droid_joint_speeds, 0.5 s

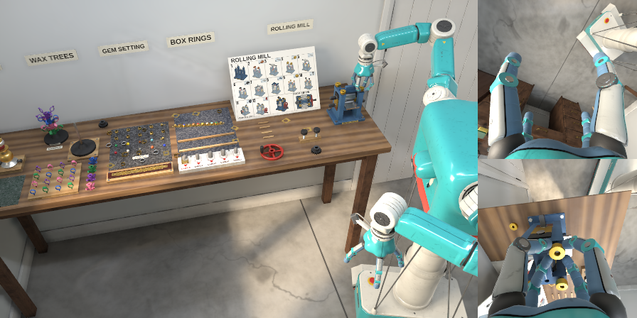R joints 51 122 -54 113 -65 81 133, 297 -540 174, -2 0 -100, 55 84 -1, 26, tips 0 -20 121, 19 0 122, 0 19 122, -20 0 122. L joints 124 104 -108 117 -68 92 -57, 347 431 227, 1 0 -100, 0 -100 0, 126, tips 0 73 123, 73 0 123, 0 -73 123, -73 0 123. Torso joints 415. Base. Camera 579 1159 1252, 13 -73 -67, -99 -13 -5

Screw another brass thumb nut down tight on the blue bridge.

[0.06, -0.02, -0.03, -0.01, -0.01, 0.04, -2.04, 0.76, 0.000, -0.002, 0.003, 0.006, 0.000, 0.002, 0.000, 0.006, 0.002, -0.004, 0.000, 0.002, 0.00, 0.00, 0.00, 0.00, 0.00, 0.00, 0.00, 0.00, 0.000, 0.000, 0.000, 0.000, 0.000, 0.000, 0.000, 0.000, 0.000, 0.000, 0.000, 0.000, 0.000, 0.000, 0.000, 0.000]
